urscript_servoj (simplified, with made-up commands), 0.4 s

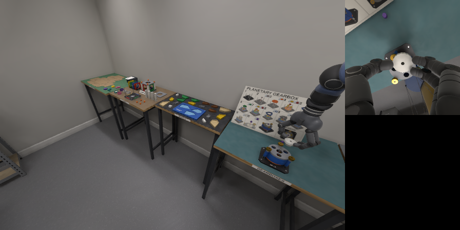R joints -6 134 -29 115 -40 27 -71, 485 -725 129, -1 1 -100, -99 -15 0, 40, tips 0 -32 159, 15 31 160, -15 30 160. Torso joints 579. Base. Camera 141 -24 613, 82 -15 -56, -18 -98 -1
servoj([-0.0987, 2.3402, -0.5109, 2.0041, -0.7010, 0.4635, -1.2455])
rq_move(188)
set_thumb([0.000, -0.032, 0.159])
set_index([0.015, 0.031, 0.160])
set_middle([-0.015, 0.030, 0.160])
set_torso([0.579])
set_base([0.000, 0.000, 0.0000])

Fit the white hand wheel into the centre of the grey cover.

servoj([-0.0832, 2.3410, -0.4988, 2.0432, -0.7114, 0.4431, -1.7690])
rq_move(213)
set_thumb([0.000, -0.027, 0.157])
set_index([0.015, 0.027, 0.159])
set_middle([-0.015, 0.026, 0.159])
set_torso([0.580])
